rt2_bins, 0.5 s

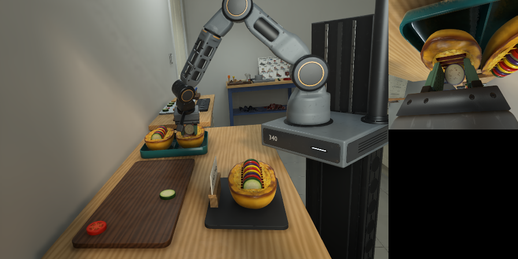R 308 -378 937, -24 -33 -91, 79 -61 2, 43. Base. Camera 902 586 1253, -52 -81 -27, -82 56 -10

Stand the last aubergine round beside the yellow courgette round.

0 128 127 123 185 87 122 143 128 128 128
